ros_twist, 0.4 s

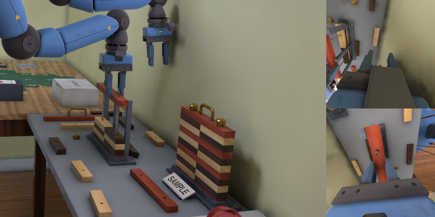R 529 -40 204, 3 1 -100, -100 0 -3, 29. L 723 100 285, 12 0 -99, 99 0 12, 44. Base. Camera 85 -1489 520, 38 90 -23, 93 -37 9

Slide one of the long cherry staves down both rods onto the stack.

right_twist: {linear: {x: 0.001, y: 0.001, z: -0.133}, angular: {x: -0.02, y: 0.01, z: 0.00}}
right_gripper: {position: 0.000}
left_twist: {linear: {x: 0.000, y: 0.000, z: 0.000}, angular: {x: 0.00, y: 0.00, z: 0.00}}
left_gripper: {position: 0.044}
cmd_vel: {linear: {x: 0.000, y: 0.000}, angular: {z: 0.000}}
